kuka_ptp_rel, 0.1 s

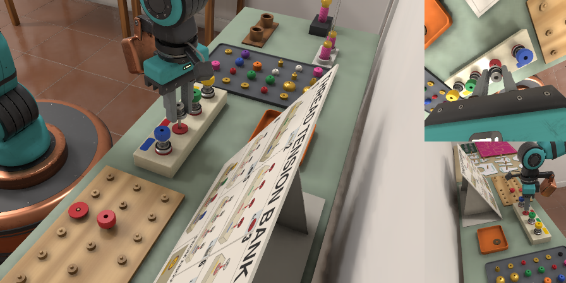R joints -15 2 106 0 72 -166, 640 151 81, 0 0 -100, 1 -100 0, 28. Camera 1079 -226 536, -50 54 -68, 72 70 2

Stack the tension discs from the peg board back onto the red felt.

PTP_REL {A1 -0.03, A2 0.06, A3 0.20, A4 0.00, A5 -0.26, A6 0.03}
GRIP(21.0)
